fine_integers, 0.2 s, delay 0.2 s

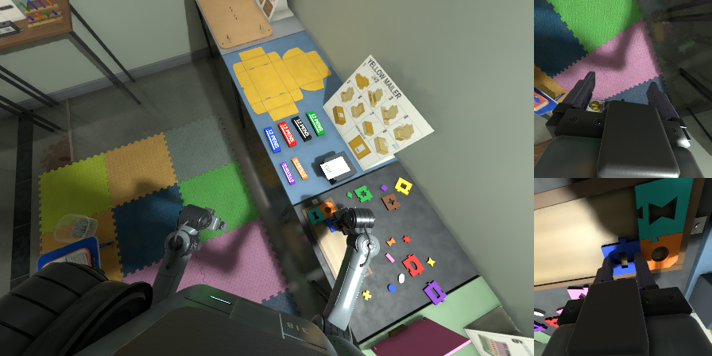R 354 -259 29, 1 0 -100, 77 64 1, 40. L 200 250 58, 0 0 -100, 0 -100 0, 94. Base. Camera 210 15 834, 30 9 -95, 29 -96 0
35392,-25945,2884,13362,28388,68,4039,19975,25012,5841,31415,1,-2,9400,0,0,0

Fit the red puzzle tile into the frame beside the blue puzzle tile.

34877,-28480,4614,14737,27739,21,7544,19975,25015,5853,31416,1,-1,9400,-7,0,-4
